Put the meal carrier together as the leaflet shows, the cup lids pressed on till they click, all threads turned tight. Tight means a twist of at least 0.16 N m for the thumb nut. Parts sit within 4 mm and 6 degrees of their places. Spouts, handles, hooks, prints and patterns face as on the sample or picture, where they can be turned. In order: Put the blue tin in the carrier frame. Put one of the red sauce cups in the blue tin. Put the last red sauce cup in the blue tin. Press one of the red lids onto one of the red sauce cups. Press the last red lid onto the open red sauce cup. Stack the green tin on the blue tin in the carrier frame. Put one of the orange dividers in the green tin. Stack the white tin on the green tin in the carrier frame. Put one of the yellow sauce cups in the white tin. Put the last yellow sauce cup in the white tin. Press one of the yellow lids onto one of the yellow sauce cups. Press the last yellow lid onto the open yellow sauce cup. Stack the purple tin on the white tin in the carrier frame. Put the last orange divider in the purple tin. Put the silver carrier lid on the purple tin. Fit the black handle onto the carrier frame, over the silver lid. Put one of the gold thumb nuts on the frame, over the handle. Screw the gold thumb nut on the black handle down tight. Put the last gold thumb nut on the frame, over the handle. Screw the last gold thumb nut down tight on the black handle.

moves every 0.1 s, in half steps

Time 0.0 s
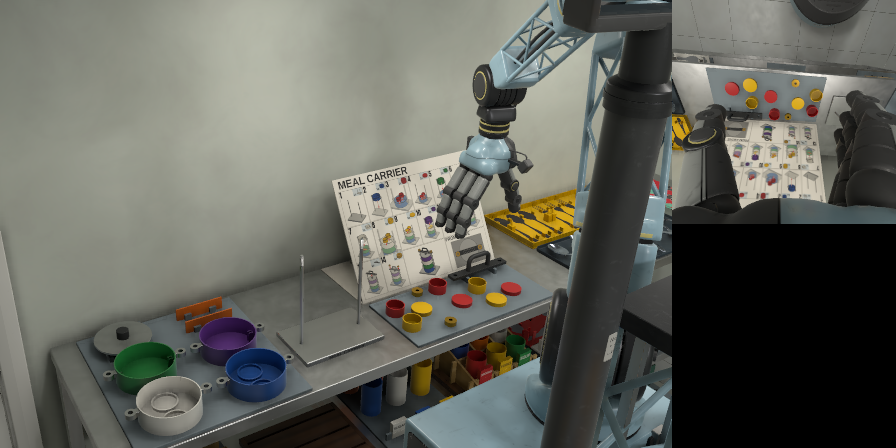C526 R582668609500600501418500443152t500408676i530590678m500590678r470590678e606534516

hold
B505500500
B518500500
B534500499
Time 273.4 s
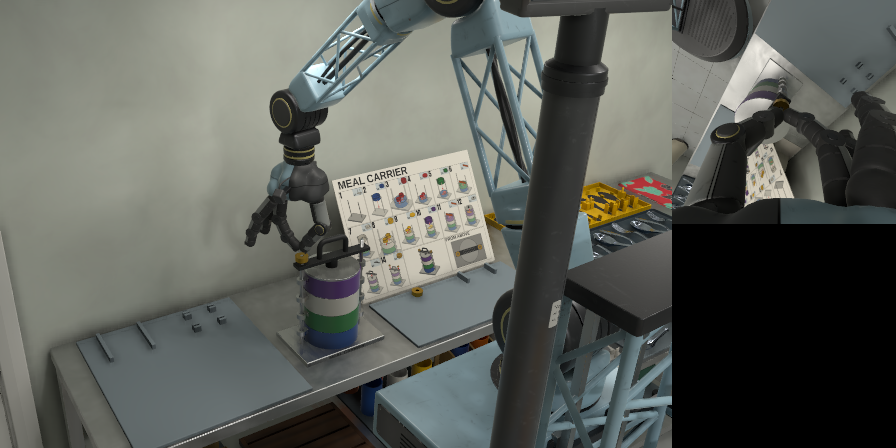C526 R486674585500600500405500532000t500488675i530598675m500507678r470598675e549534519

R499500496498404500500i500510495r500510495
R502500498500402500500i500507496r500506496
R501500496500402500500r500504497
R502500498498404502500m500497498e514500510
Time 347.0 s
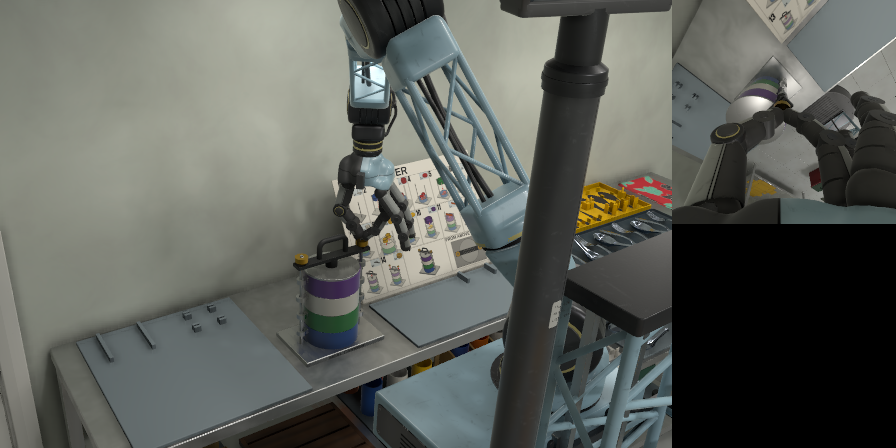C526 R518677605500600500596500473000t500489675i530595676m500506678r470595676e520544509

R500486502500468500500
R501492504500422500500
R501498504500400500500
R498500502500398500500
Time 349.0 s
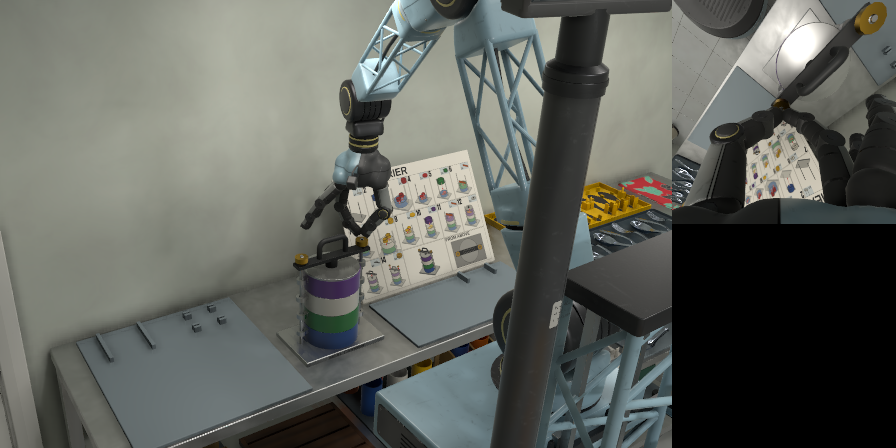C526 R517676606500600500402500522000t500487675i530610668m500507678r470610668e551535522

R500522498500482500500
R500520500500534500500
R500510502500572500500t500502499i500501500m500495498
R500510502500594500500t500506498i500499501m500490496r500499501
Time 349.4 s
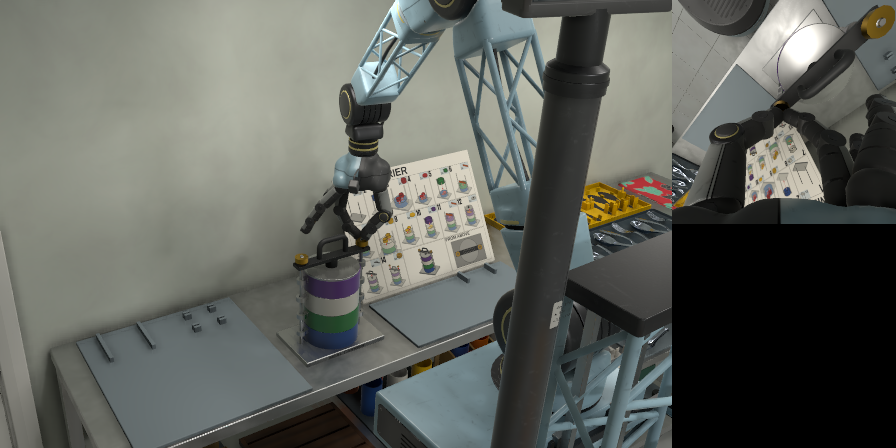C526 R517677606500600500406500533000t500487675i530611668m500507677r470610668e549536523

R500510502500600500500t500509497i500494503m500485494r500494504
R500510502500602500500i500494504r500492505
R500510502500604500500i500492504r500493504e464508490
R500510502500604500500i500492504r500494503e462508488
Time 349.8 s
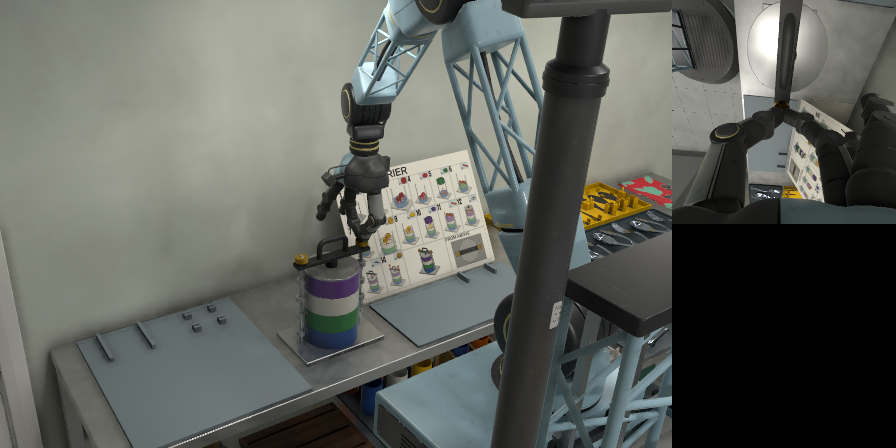C526 R517678606500600500448500586000t500488675i530605672m500506677r470603672e544537521

R502510500502604500500t500509497m500486494r500495503e463508486
R502510500502604500500i500494503r500495503e465510488
R502510500500606500500r500496502e463512488
R502510500500606500500r500498500
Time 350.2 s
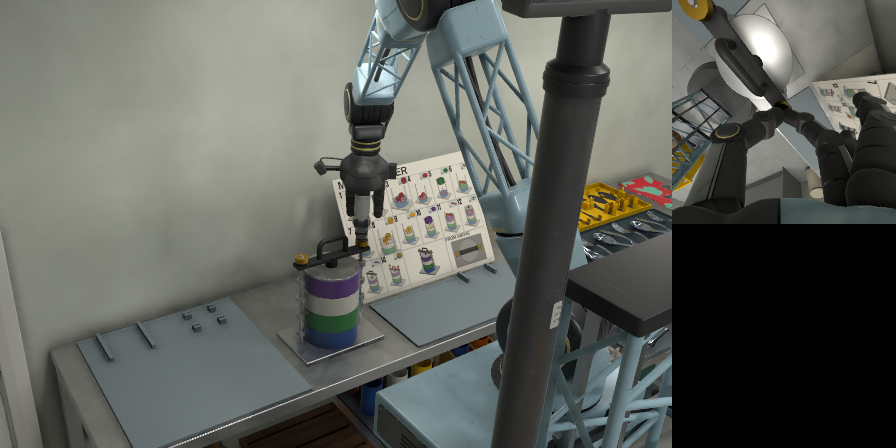C526 R518677606500600500517500599000t500489675i530597675m500506677r470598675e538538518

R502510500500604498500r500499500
R502510498502604498500r500498500
R502510498502606498500r500498501
R502510498502606500500i500499500
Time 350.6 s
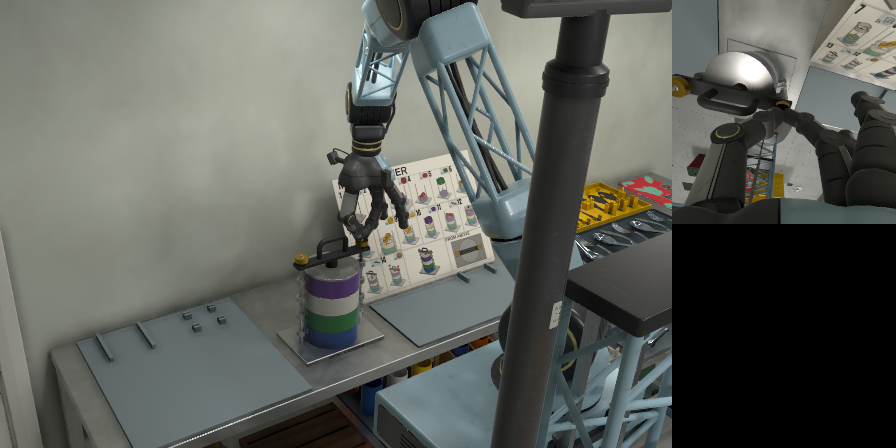C526 R518677606500600500577500564000t500489675i530596676m500506677r470595676e531540514

R502510500500604500500
R502510500500604498500e444524483
R502510498500606498500e440528480
R500510498502594498500
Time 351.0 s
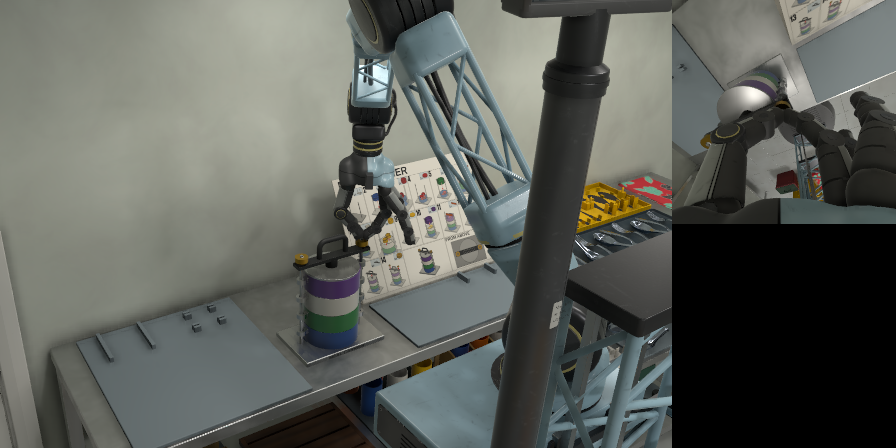C526 R518677605499600500600501498000t500489675i530595676m500506677r470595676e522543511

R502510500502558498500
hold
hold
R500488502
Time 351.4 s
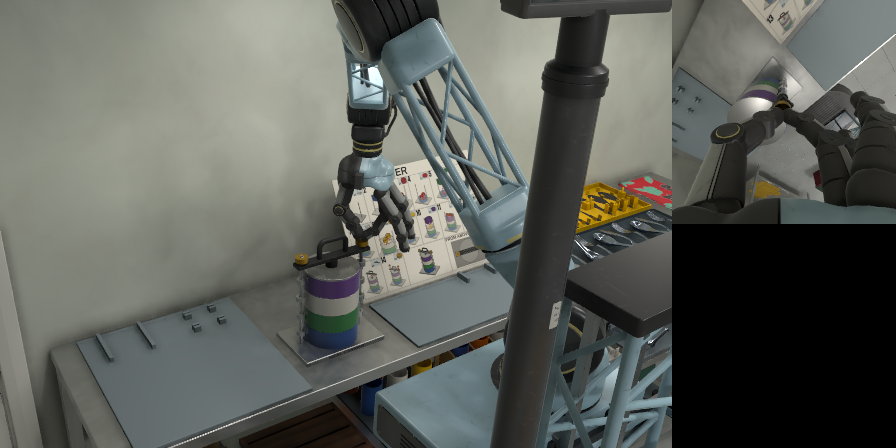C526 R518677605499600501596501473000t500489675i530595676m500506678r470595676e518545509

R498472502500496498500t500505498i500505498m500491495r500505498
R496472503500462500500t500494500i500515492m500505499r500517491
R498486500500424500500t500484501i500524485m500518500r500521488
R500498502498400500500t500483501m500520501r500516490
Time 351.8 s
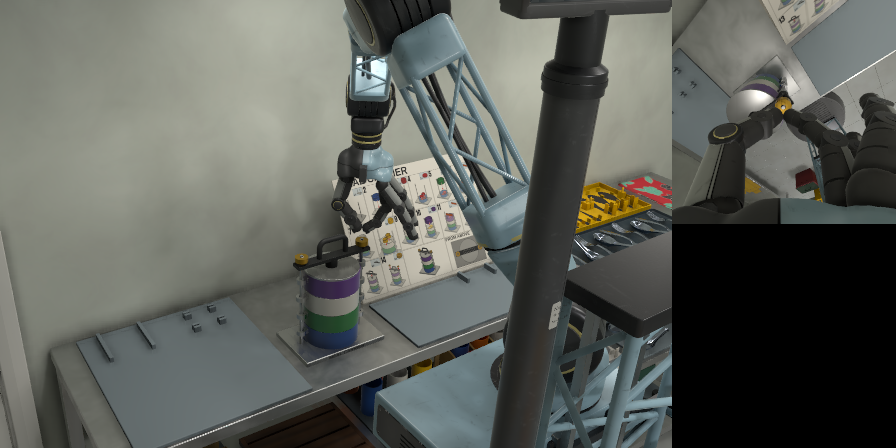C526 R518673606500600500600500498005t500483675i530609669m500512677r470610669e523542508

R500500502498396500500i500513491r500512491
R498500502500396500500i500507494
R498500502500396502500i500506496r500505496
R498498502500398502500r500505495e535488514
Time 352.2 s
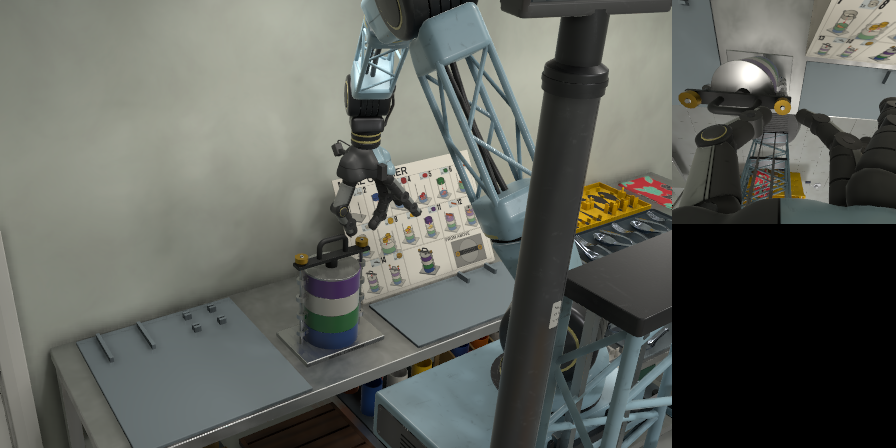C526 R518674606500600500576500565033t500471676i530622658m500527678r470621660e532538512

R500500500498400500500
R498500498500402500500r500504496
R498500500500402500500r500503497
R500498500500402502500r500503497
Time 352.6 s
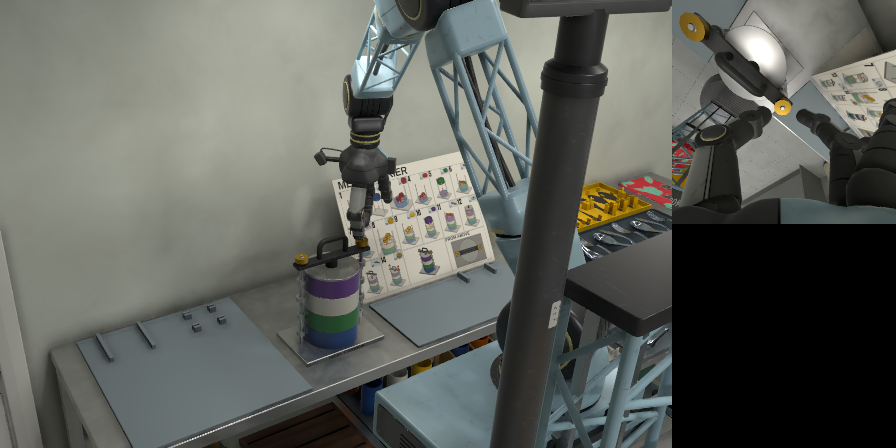C526 R517673606500600500516500599033t500471676i530625657m500527678r470621661e539536515

R498500500498402502500
R498504498498402500500r500503497
R500514498500404500500r500503497
R498526498500404500500r500503497
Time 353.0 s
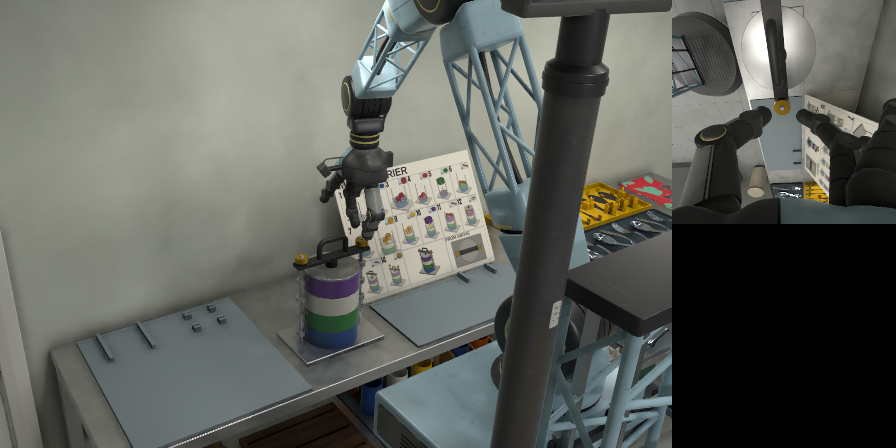C526 R517674606500600500450500587033t500471676i530625657m500527678r470618663e545535518

R500528498500404502500r500503497e510504523
R500528498498404500500r500503497e512504522
R500520498500422500500e511504518
R500516500500454500500r500505496
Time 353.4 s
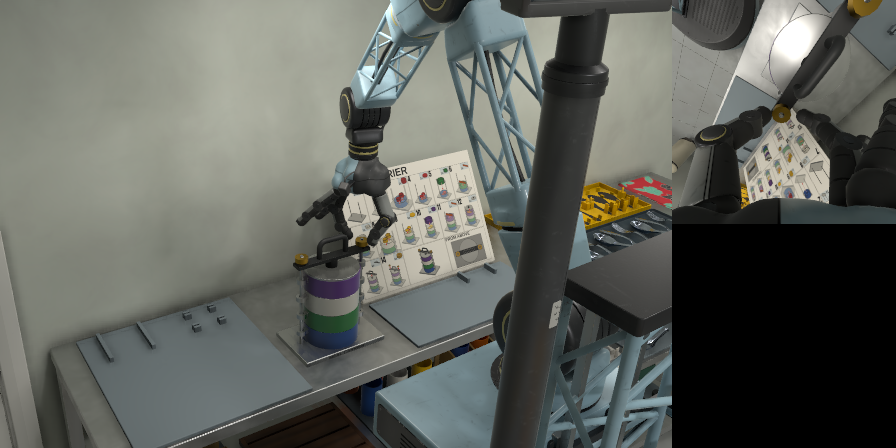C526 R517680606500600500408500540033t500471676i530625657m500527678r470616665e547536523

R502508500500480500500
Rr500506495
R500500500r500505496
Rr500505496
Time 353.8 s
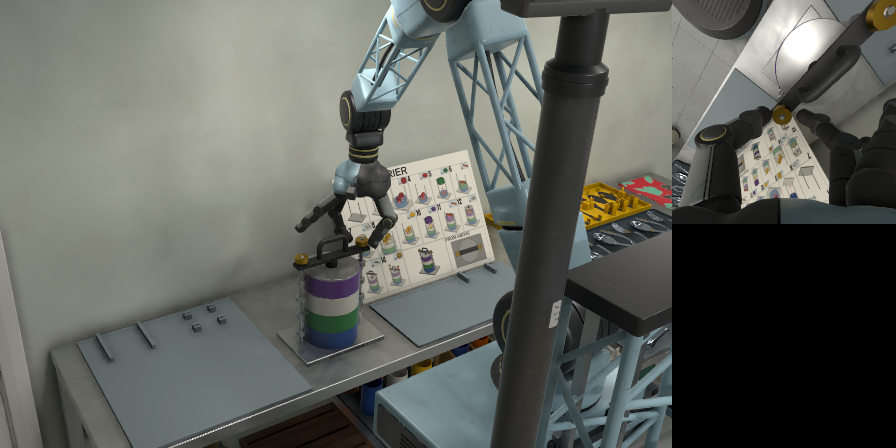C526 R517681606501600500405500532033t500471676i530625657m500527678r470621660e547537523

hold
Rt500502500m500497500
Rt500506500m500494500
R500500500500502502500t500509500m500491500
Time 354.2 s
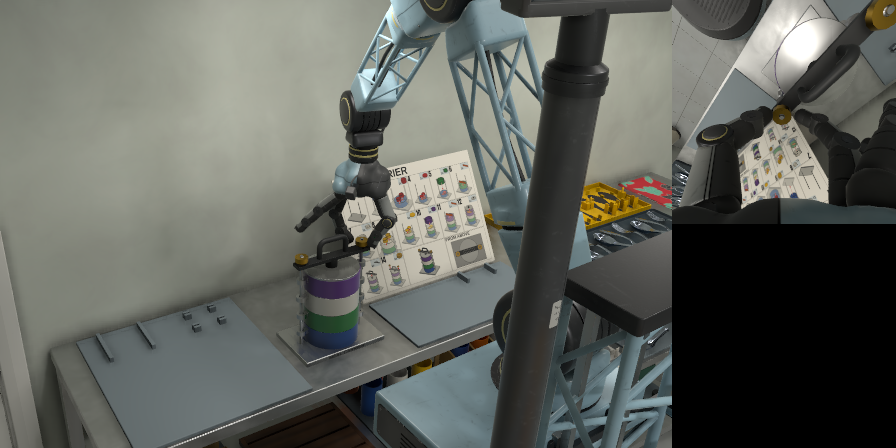C526 R517681606500600500405500532027t500473676i530625657m500524678r470623659e547537524

Rt500500499m500494500
R500500500500502500500t500499500m500494500
R498500500500504500500t500507498i500499501m500493497r500501499
R500500500500508500500t500516495i500494505m500481492r500498501
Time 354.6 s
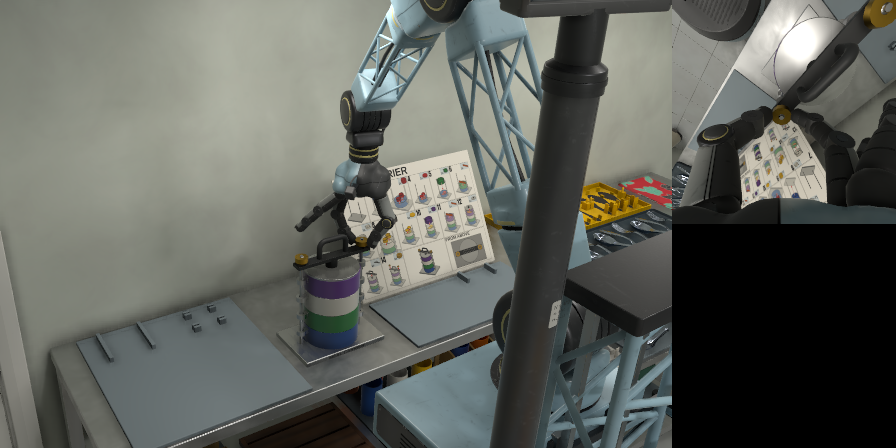C526 R517681606500600500406500534022t500473676i530624657m500518678r470622659e547537523

R500500500500514500500t500524491i500493506m500472486r500495505
R500500500500520500500t500525490i500492506m500469484r500492506
R498500500500524500500i500492506r500493505
R498498500500524500500i500492506m500469485r500492506
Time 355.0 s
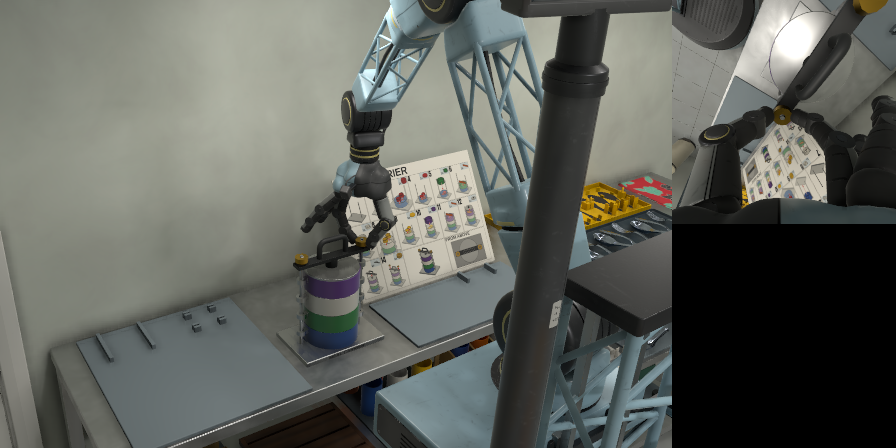C526 R517681606500600500412500547020t500475676i530614665m500518678r470613667e547537523

R498498500500524500500t500523491i500492505r500492505
R498498500500524500500i500492505r500493504
R498498500500518500500i500492505
R498498500500512500500i500492505r500494503
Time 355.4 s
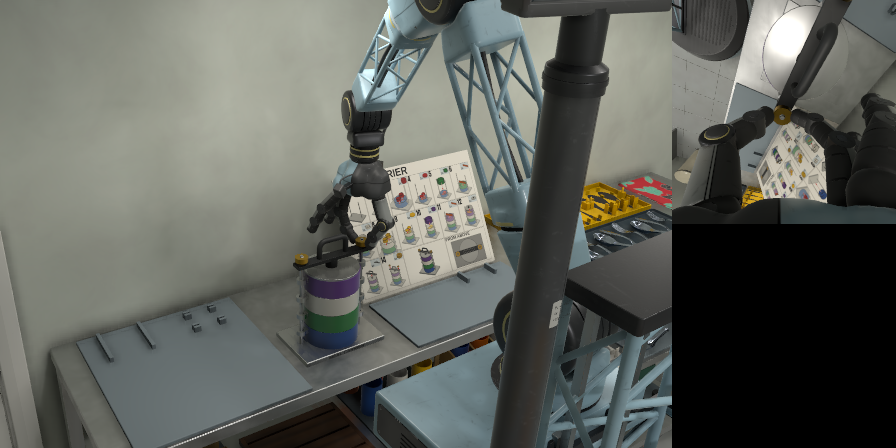C526 R517681606500600500418500558020t500475676i530605671m500518678r470605672e545537523

R498498500500510500500i500492505r500493503
R500500500500500500500
R500500500500496500500i500496502r500494503
hold
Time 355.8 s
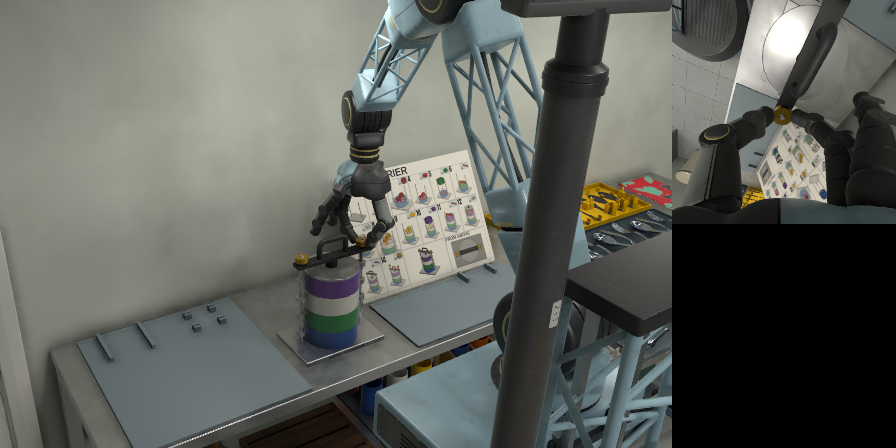C526 R517681606500600500418500558020t500475676i530597676m500518678r470597675e546537523

hold
hold
R500500500500498500500t500519493i500499500m500475489
R500500500500494500500t500507498m500490497
R500498500500490500500t500499500i500501500m500500501
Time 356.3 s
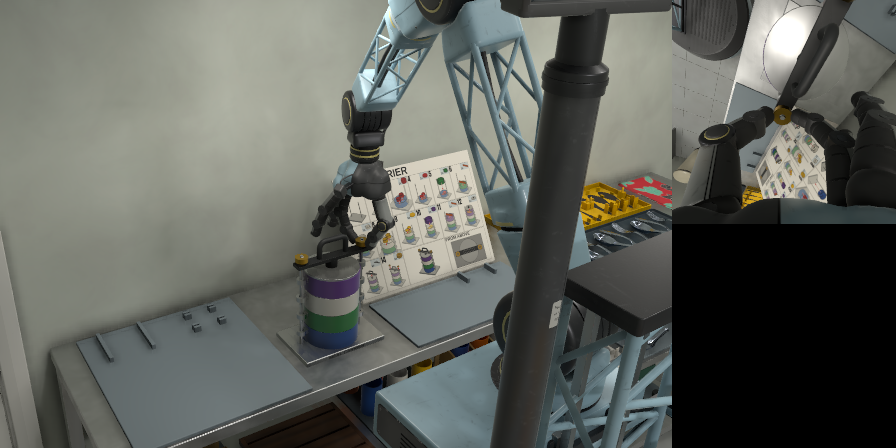C526 R517681606500600500417500556020t500475676i530596676m500519678r470595676e546537523

R500498500500490500500i500501500m500501500
Rt500499500
Rm500500499
R500500500t500498499m500502499
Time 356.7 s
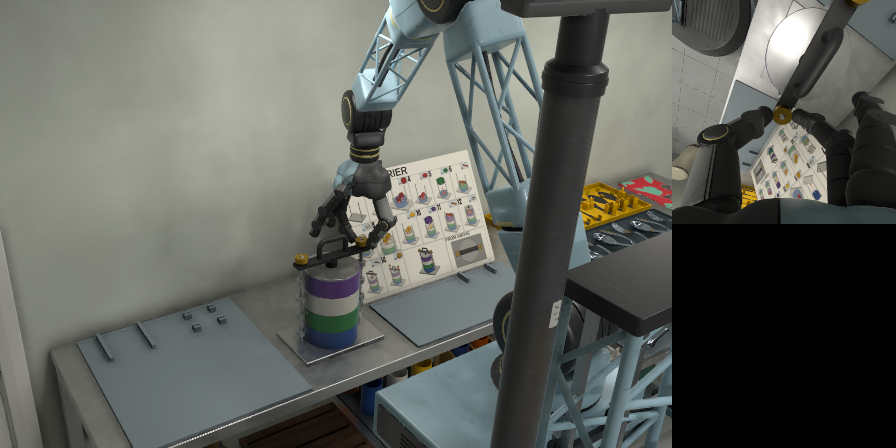C526 R517681606500600500415500552025t500473676i530597676m500521678r470595676e546537523

Rt500494499i500508496m500508499r500509496
Rt500491500i500515491m500511500r500517491
Rt500494500i500516490m500508500r500521487
Rt500498500i500514490r500518487
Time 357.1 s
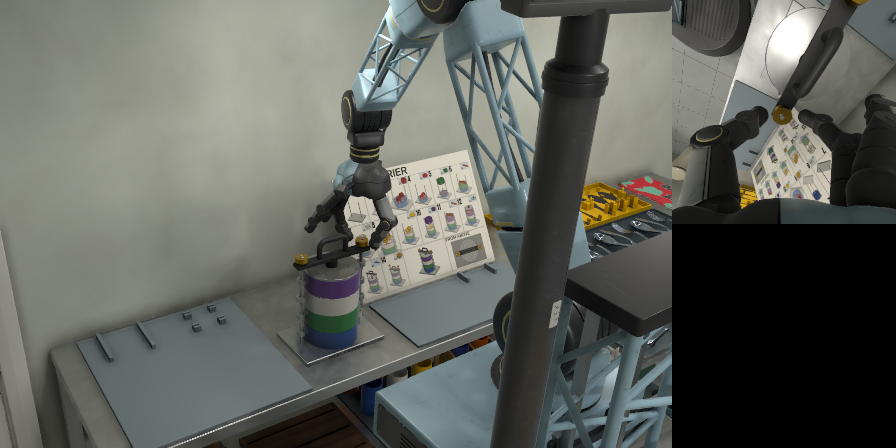C526 R517681606500600500415500552041t500466676i530612667m500530678r470614666e546537523

R500492500t500501500i500513490m500501500
R500478500i500510492r500508494
R502458498i500507494
R505442491r500502498
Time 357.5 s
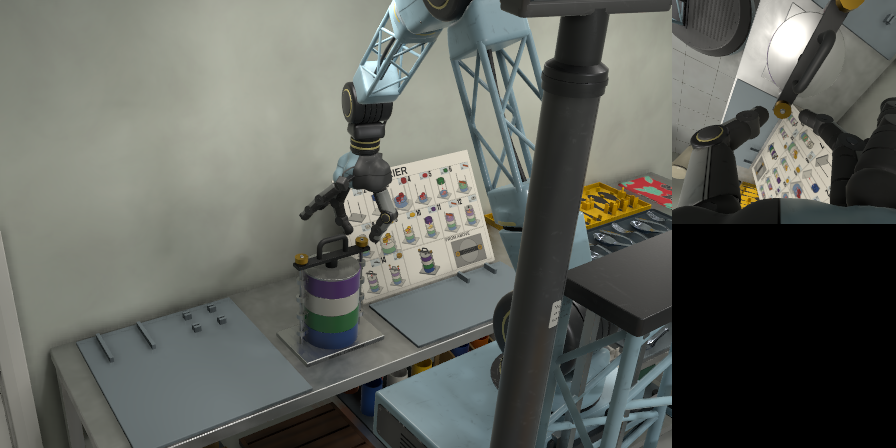C526 R517675605500600500415500552041t500467676i530623658m500531678r470623658e548535521

R510432478r500501499
R520428462
R524432451r500504497
R527442453r500503497
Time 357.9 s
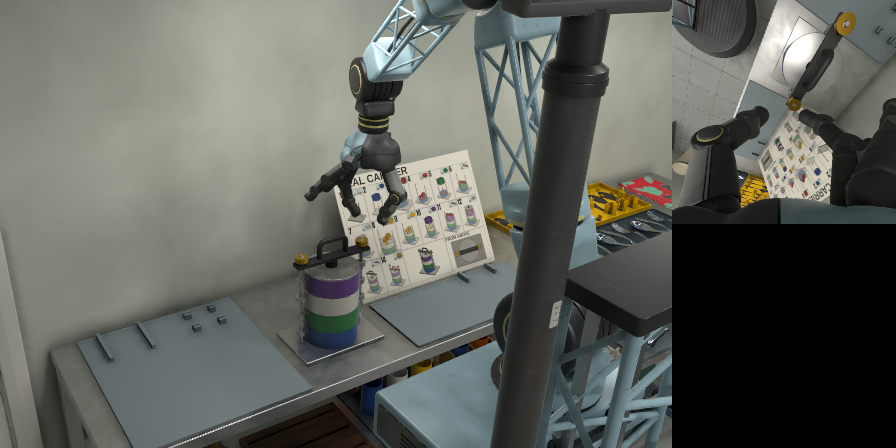C526 R521661598499600501415499552040t500467676i530624657m500531678r470624658e556529510

R522456460r500501499
R515470471
R509482482
hold
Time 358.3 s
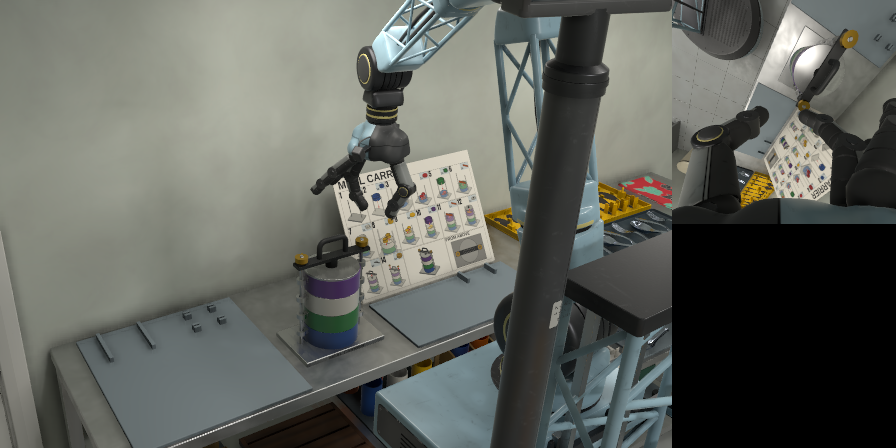C526 R524656592499600500415499552040t500467676i530624657m500531678r470625657e563526502

hold
R500500500
hold
hold
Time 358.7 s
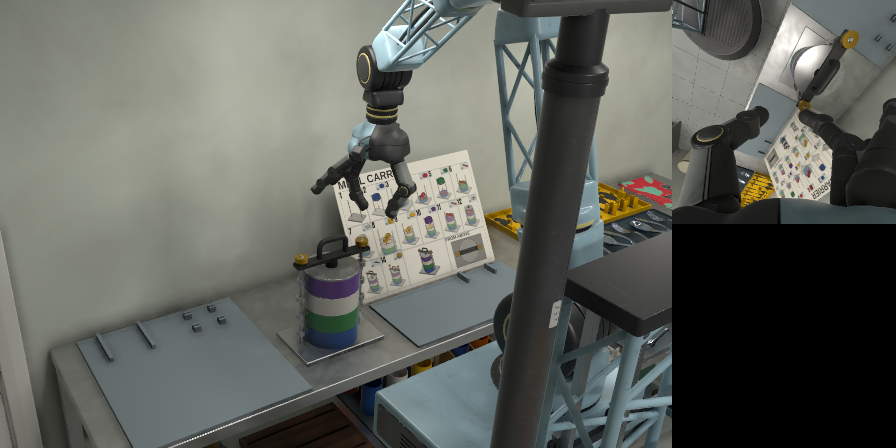C526 R524656592500600500415500552040t500467676i530624657m500531678r470624657e563526502

hold
hold
hold
hold
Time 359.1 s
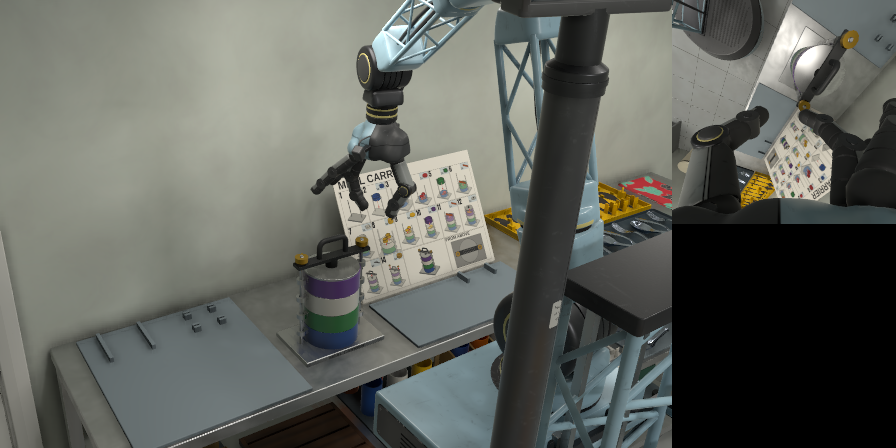C526 R524656592500600500415500552040t500467676i530624657m500531678r470624657e563526502

hold
hold
hold
hold
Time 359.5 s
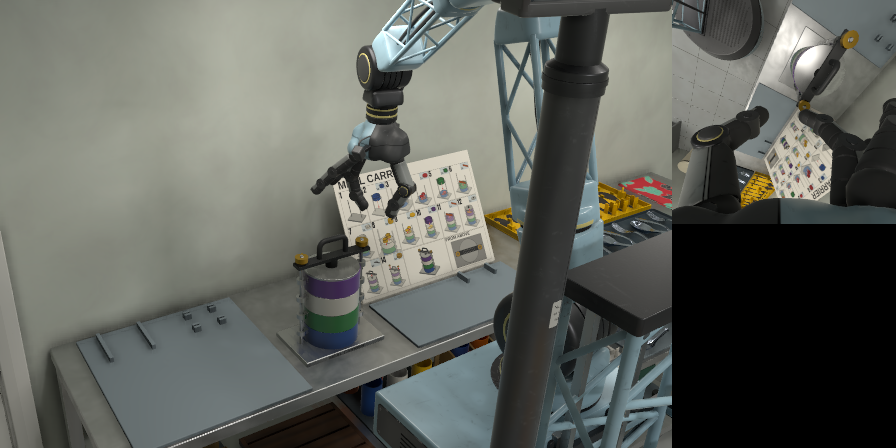C526 R524656592500600500415500552040t500467676i530624657m500531678r470624657e563526502

done
